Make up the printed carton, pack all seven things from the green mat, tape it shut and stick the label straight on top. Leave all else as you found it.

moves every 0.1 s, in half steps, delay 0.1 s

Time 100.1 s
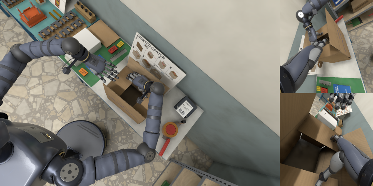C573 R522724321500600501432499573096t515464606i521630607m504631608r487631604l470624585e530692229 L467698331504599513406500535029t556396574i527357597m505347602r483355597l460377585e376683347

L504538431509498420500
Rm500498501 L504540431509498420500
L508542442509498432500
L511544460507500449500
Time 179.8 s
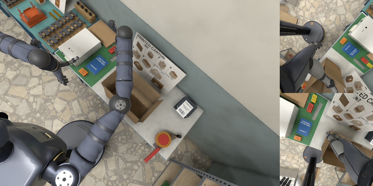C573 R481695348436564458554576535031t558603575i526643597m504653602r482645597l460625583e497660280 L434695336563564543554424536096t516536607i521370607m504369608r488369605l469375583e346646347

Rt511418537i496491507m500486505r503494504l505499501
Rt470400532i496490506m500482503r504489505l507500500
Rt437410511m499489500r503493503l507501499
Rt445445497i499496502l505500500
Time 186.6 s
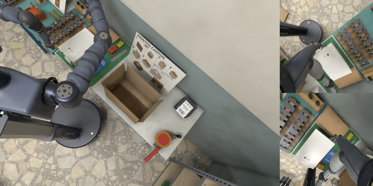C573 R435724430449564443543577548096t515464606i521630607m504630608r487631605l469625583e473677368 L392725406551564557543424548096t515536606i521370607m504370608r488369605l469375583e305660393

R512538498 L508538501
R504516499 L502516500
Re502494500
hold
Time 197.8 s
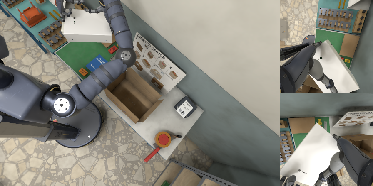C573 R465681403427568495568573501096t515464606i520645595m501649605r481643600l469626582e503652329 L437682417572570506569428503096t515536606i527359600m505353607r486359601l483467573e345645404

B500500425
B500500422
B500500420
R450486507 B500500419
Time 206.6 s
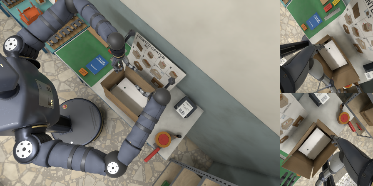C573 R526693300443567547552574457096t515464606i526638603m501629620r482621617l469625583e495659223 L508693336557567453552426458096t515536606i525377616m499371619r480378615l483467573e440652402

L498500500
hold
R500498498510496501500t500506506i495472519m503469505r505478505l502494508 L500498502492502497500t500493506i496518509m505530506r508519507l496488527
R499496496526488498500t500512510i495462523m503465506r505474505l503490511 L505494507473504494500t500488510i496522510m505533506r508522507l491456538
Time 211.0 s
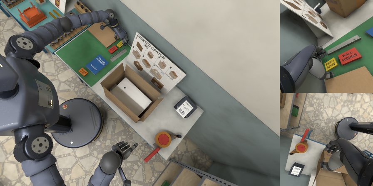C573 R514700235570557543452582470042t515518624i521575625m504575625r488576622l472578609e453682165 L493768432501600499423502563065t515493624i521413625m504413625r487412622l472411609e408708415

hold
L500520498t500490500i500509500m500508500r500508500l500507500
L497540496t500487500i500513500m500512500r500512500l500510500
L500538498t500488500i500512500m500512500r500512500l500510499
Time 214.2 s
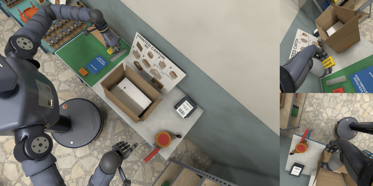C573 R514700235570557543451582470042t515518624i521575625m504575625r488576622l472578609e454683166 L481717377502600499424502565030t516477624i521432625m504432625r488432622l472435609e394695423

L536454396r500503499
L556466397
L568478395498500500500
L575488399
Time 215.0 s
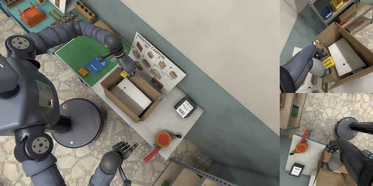C573 R514700235570557543451582470042t515518624i521575625m504575625r488576622l472578609e454683166 L506711337501600499425501566030t516477624i521432625m504432625r488432622l472435609e434698404

L527578466
L516598484
L507610495
L500614500e471544496
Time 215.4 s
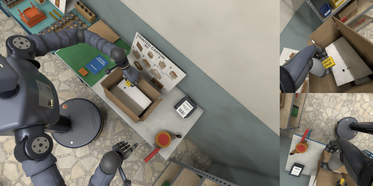C573 R514700235570557543451582470042t515518624i521575625m504575625r488576622l472578609e454683166 L511733330501600499425502566030t516477624i521432625m504432625r488432622l472435609e435709396

L498606500
L498584500
L500560500
L500538500
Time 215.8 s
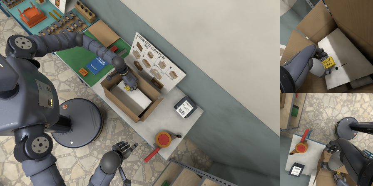C573 R514700235570557543451582470042t515518624i521575625m504575625r488576622l472578609e454683165 L511750330501600499425502566030t516477624i521432625m504432625r488432622l472435609e431715396

L500524500
hold
L498502500
hold
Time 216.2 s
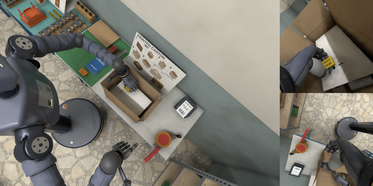C573 R514700235570557543451582470042t515518624i521575625m504575625r488576622l472578609e454683165 L511755330501600499425502566030t516477624i521432625m504432625r488432622l472435609e430717395

hold
L500498500t499490498i500505499m501503499r500502499
L500496500t500497500i500502500m500501500r500501500
L500492500t500501500i500499500m500499500r500499500l500499500
L500488500t500502500i500498500m500498500r500498500l500497500
L500474500t500503500i500496500m500496500r500496500l500496500
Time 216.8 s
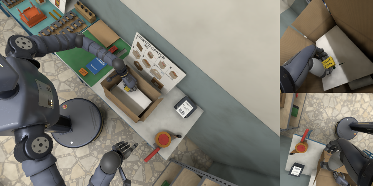C573 R514700235570557543451582470042t515518624i521575625m504575625r488576622l472578609e454683165 L511754330501600499425502566032t516479624i521431625m504431625r488432622l472435609e430717395

L500456500t500504500i500496500m500495500r500495500l500495500
L500426500t500511500i500488500m500487500r500485500l499482500
L500400502t500513500i500485500m500485500r500484500l500482501
L498382502l501487500
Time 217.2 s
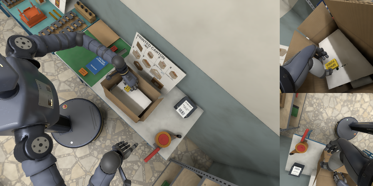C573 R514700235570557543451582470042t515518624i521575625m504575625r488576622l472578609e454683165 L511744330502600499425502566045t516484624i521425625m504424625r488424622l472426610e432713396

L495378505
L486390516l501498499
L472410530l500496499
L457436551
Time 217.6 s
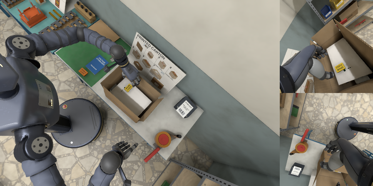C573 R514700235570557543451582470042t515518624i521575625m504575625r488576622l472578609e454683165 L509716333502600499425502566066t516494624i521413625m504413625r488412622l473415610e437700400

L441460567
L427484583
L416502595e397492571
L418516603
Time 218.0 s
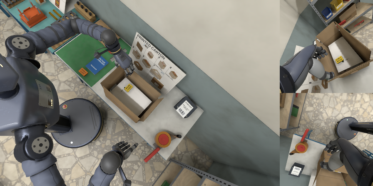C573 R514700235570557543451582470042t515518624i521575625m504575625r488576622l472578609e454683165 L495709349502600499424502566066t516494624i521413625m504413625r488412622l473410609e420698414

L424524604
L438536602498502502500
L451550600
L470564599499504504500
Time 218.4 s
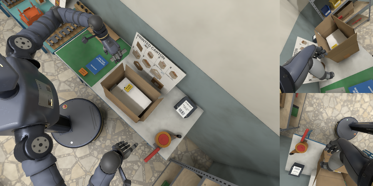C573 R514700235570557543451582470042t515518624i521575625m504575625r488576622l472578609e454683165 L480715371502600498425503566066t516494624i521413625m504413625r488412622l473410609e394695424

L484574601499504504500
L496586602498504502500
L504594598498504502500
L508596598499504504500
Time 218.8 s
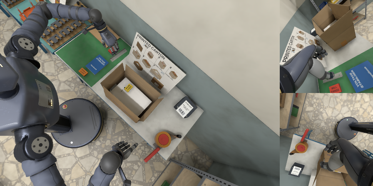C573 R514700235570557543451582470042t515518624i521575625m504575625r488576622l472578609e454683165 L476733393499600496427502568066t516494624i521413625m504413625r488412622l473410609e384696424

L508594596499504504500
L506592588498504502500
L506588574498504502500
L503580548
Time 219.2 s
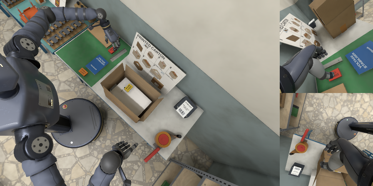C573 R514700235570557543451582470042t515518624i521575625m504575625r488576622l472578609e454683165 L478751411497600494429502570066t516494624i521413625m504413625r488412622l473410609e387701422

L501570524502502500500
L501552508
L500534502e508506497
L500516500
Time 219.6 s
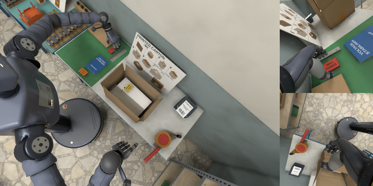C573 R514700235570557543451582470042t515518624i521575625m504575625r488576622l472578609e454683166 L478767418496600494430502571066t516494624i521413625m504413625r488412622l473410609e392708419

hold
hold
hold
L500522500t499491500i500509500m500508500r500508500l500507500
L500540500t499487500i500512500m500512500r500512500l500511500
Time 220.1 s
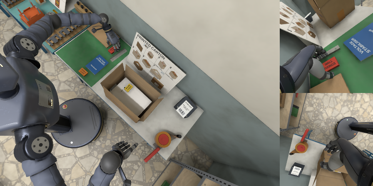C573 R514700235570557543451582470042t515518624i521575625m504575625r488576622l472578609e454683166 L478768418496600494430502571066t516494624i521413625m504413625r488412622l473410609e391708419

L500536498t500488500i500512500m500512500r500512500l500510500
L500522500t500489500i500512500m500512500r500512500l500510500
L500510500t500491500i500505500m500505500r500506500l500506500
Lt500501500m500505500r500506500
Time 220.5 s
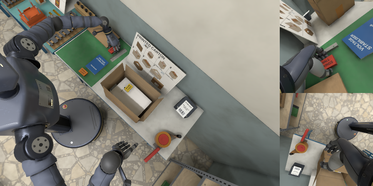C573 R514700235570557543451582470042t515518624i521575625m504575625r488576622l472578609e454683166 L478775418496600494430502571039t515481624i521427625m504427625r488427622l473423610e393711417

Lt500497499i500502499m500500499r500502499l500505500
Lt501491498i499505499m500502499r500502499
Lt501485497i499507499r500502499
Lm500502500r500501500
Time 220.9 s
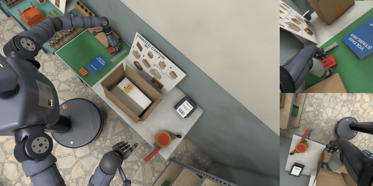C573 R514700235570557543451582470042t515518624i521575625m504575625r488576622l472578609e454683166 L478776418496600494430501571036t515480624i521429625m504429625r487429622l473431610e393711417

Lt500486497i500508498m500504499l500502500
Li500509498
Lr500502499
hold
hold
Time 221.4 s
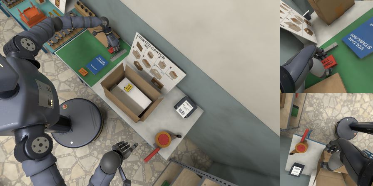C573 R514700235570557543451582470042t515518624i521575625m504575625r488576622l472578609e454683166 L478776418496600494430502571035t515479624i521429625m504429625r487429622l472433610e393711417

L500478500
L500454498
L499432492
L495420480500498500500
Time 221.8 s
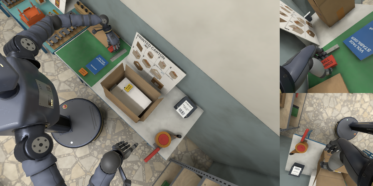C573 R514700235570557543451582470042t515518624i521575625m504575625r488576622l472578609e454683166 L478769418496600494430502571035t515479624i521429625m504429625r487429621l472433610e392709418

L492408461
L487402439498496500500
L485396423498496500500
L484396415498496500500
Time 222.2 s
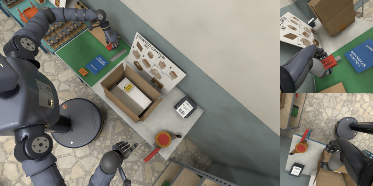C573 R514700235570557543451582470042t515518624i521575625m504575625r488576622l472578609e454683166 L476746405497600494428502569035t515479624i521429625m504429625r487429621l472433610e384699423

L486396415498496500500e488458514
L488398415500496500500
L496406414500496500500
L508416412498496500500
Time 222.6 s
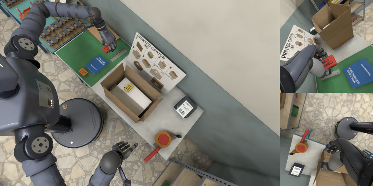C573 R514700235570557543451582470042t515518624i521575625m504575625r488576622l472578609e454683166 L473723386497600495426502567035t515479624i521429625m504429625r487429621l472433610e384692425

L526432412
L544448409
L561464404
L575476403500498500500t499486497r501501500
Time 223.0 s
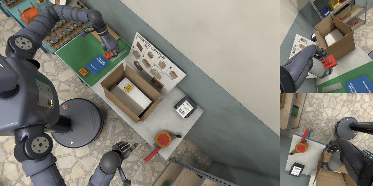C573 R514700235570557543451582470042t515518624i521575625m504575625r488576622l472578609e454683166 L482711366497600494425502566035t515479624i521429625m504429625r487429621l472433610e404696421

L585484401
L591488400
L591492400
L591494402
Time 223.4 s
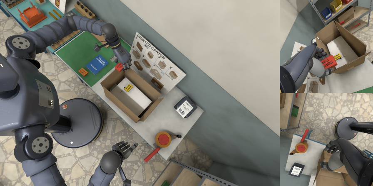C573 R514700235570557543451582470042t515518624i521575625m504575625r488576622l472578609e454683166 L499709347496600494425501566035t515479624i521429625m504429625r488429622l472433610e425698411

L590496405
L584502409
L574518421
L562538437
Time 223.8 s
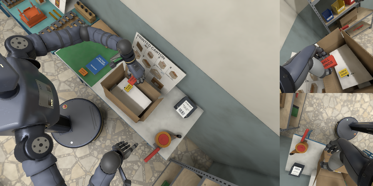C573 R514700235570557543451582470042t515518624i521575625m504575625r488576622l472578609e454683166 L520709324496600494425501566035t515479624i521429625m504429625r488429622l472433610e448695389

L546560453
L532580469e506526471
L518600485
L508614497
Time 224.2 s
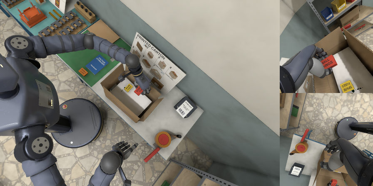C573 R514700235570557543451582470042t515518624i521575625m504575625r488576622l472578609e454683165 L528726316497600494425501566035t515479624i521429625m504429625r488429622l472433610e451700381

L500616500
L498606502
L498584502
L498560500
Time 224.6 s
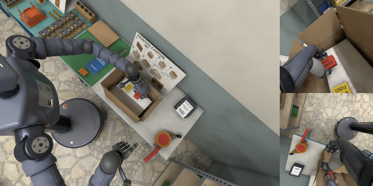C573 R514700235570557543451582470042t515518624i521575625m504575625r488576622l472578609e454683165 L528749316497600494425502566035t515479624i521429625m504429625r488429622l472433610e446711379

L500540500
L500524500
L500510500
hold
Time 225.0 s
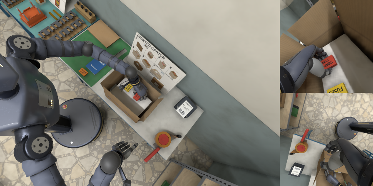C573 R514700235570557543451582470042t515518624i521575625m504575625r488576622l472578609e454683165 L528755316497600494425502566035t515479624i521429625m504429625r488429622l472433610e445713378

hold
Lt500490499i500506499m501503500r500501500
L498496502t500497500i500502500m500501500
L500492502t500501500i500499500m500499500r500499500l500499500
L500488500t500502500i500498500m500498500r500498500l500497500
L500474500t500503500i500497500m500496500r500496500l500496500
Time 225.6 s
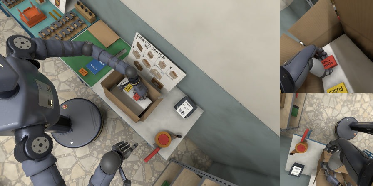C573 R514700235570557543451582470042t515518624i521575625m504575625r488576622l472578609e454683165 L528754316497600494425502566037t515481624i521429626m504428625r488428622l472433610e445713378

L500454500t500503500i500496500m500496500r500495500l500495500
L500424500t500511500i500488500m500488500r500488500l500482500
L498400500t500518500i500480500m500482500r500481500l499479499
L496382501t500520500i500479500m500480500r500481499l500480496e524442513
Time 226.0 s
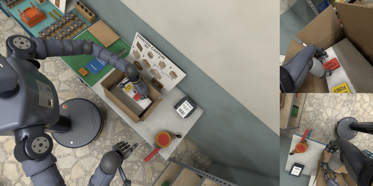C573 R514700235570557543451582470042t515518624i521575625m504575625r488576622l472578609e454683165 L528741316497600494424502566055t515489625i521419626m504419625r488418622l472417610e448707380

L492378503m500486500r500486499l501488495
L479390511r500493500l501492497
L462410519i500498500
L440436531
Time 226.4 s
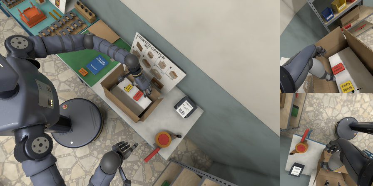C573 R514700235570557543451582470042t515518624i521575625m504575625r488576622l472578609e454683165 L525716317497600494424502566089t515506624i521401626m504401626r488400622l473402606e450696385

L419458540
L400482550
L385498559
L377506562
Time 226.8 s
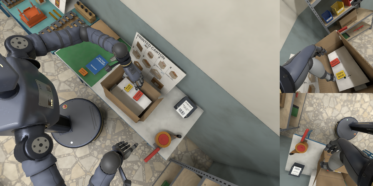C573 R514700235570557543451582470042t515518624i521575625m504575625r488576622l472578609e454683165 L509708325498600494424502565090t515506624i521400626m504401626r488400622l472400605e443697395

L378510564
L383512569
L389514574e375490572
L400524577e360480566
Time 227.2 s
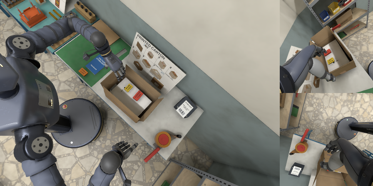C573 R514700235570557543451582470042t515518624i521575625m504575625r488576622l472578609e454683165 L480710342498600494424503565090t515506624i521400626m504401626r488400622l472400605e413699417

L410536577
L418552574
L423568567
L425584557
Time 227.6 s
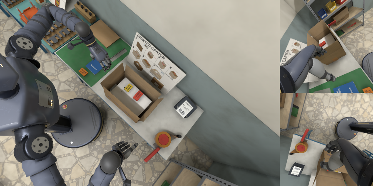C573 R514700235570557543451582470042t515518624i521575625m504575625r488576622l472578609e454683165 L460719358498600494424502566090t515506624i521400626m504401626r488400622l472400605e379690426

L428596549
L427604541
L426608535
L429606524
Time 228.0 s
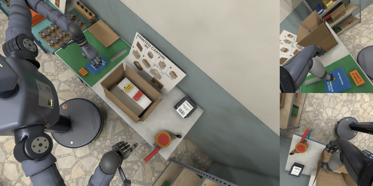C573 R514700235570557543451582470042t515518624i521575625m504575625r488576622l472578609e454683165 L446738367497600494425502566090t515506624i521400626m504401626r488400622l472400605e363673426

L431598514
L438586493
L446572473
L466552471
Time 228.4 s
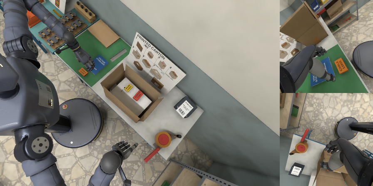C573 R514700235570557543451582470042t515518624i521575625m504575625r488576622l472578609e454683165 L431760370497600494425502566090t515506624i521401626m504401626r488400622l472400605e361666425

L483534482
L495518493
hold
hold
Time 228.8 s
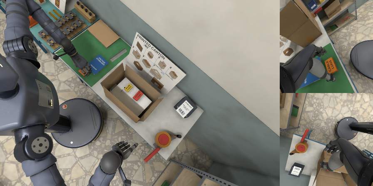C573 R514700235570557543451582470042t515518624i521575625m504575625r488576622l472578609e454683166 L426768366497600494425502566090t515506624i521401626m504401626r488400622l472400605e361672425

hold
L498522500t500496500i500503500m500504500r500503500l500497499
L496540501500498500500t500488500i500511500m500511500r500511500l500503502
L498536502m500511500r500511500
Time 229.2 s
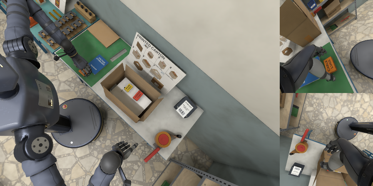C573 R514700235570557543451582470042t515518624i521575625m504575625r488576622l472578609e454683166 L425772366497600494424502565085t515503625i521403626m504403626r488402622l472399604e361674425

L500522502t500490500i500510500m500512500r500511500l500510504
L500510500t500489500i500510500m500512500r500511500l500511503
Lt500490500i500510500m500505500r500510500l500513502
Lt500502500i500503500r500505500l499508500
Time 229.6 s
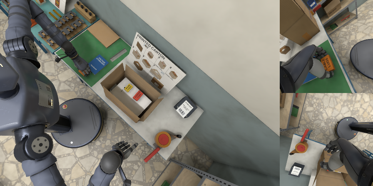C573 R514700235570557543451582470042t515518624i521575625m504575625r488576622l472578609e454683166 L425776366497600494424502565057t515490625i521418626m504418626r488419622l473416611e362678425

Lt500499500m500502500r500500499l499505499
Lt500492499i500502499m500503499r500501500
Lt501485499i500505499m500504499
Lt500485499r500502500
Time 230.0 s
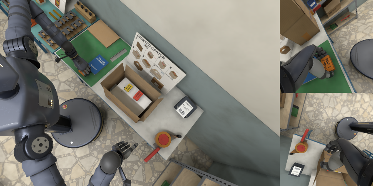C573 R514700235570557543451582470042t515518624i521575625m504575625r488576622l472578609e454683165 L425776366497600494424502565056t515489624i521418625m504419625r488419622l472421610e362678425

Lt500485498i500508499m500507499l500502500
Lr500503499
hold
hold
L500478500
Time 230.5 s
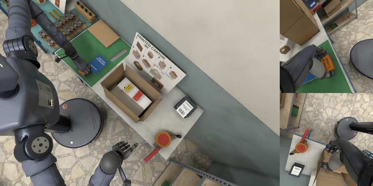C573 R514700235570557543451582470042t515518624i521575625m504575625r488576622l472578609e454683165 L425776366497600494424502565055t516489624i521419625m504420625r487420621l472423610e362678425

L502454502
L522432513
L546416522
L569400517
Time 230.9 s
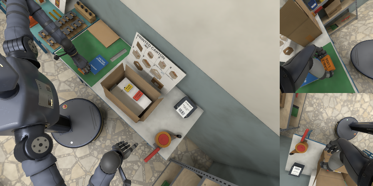C573 R514700235570557543451582470042t515518624i521575625m504575625r488576622l472578609e454683166 L429764368497600494424502565055t516489624i521419625m504420625r487420621l472423610e361668425

L581392503t499485499i500507500m501506499
L581388487
L577386473
L571388462e561588505
